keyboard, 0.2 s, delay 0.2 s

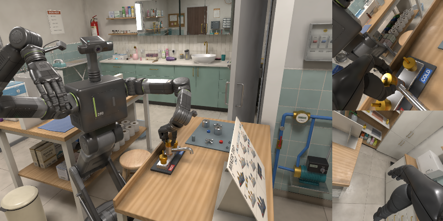R -366 238 698, 0 100 0, 72 0 -69, 96, tips 15 -12 123, 21 106 124, 4 106 125, -13 107 122, -28 104 102. L -7 592 1028, -3 100 4, 66 6 -75, 27, tips 18 -26 124, 25 -67 125, 6 -69 126, -11 -43 56, -22 -42 51. Base. Camera 703, -1 37 93, 100 4 0

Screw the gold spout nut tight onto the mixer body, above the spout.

L> d1 r1 s1 z6 thumb -1 3 0 index 1 -3 0 middle 0 -3 0
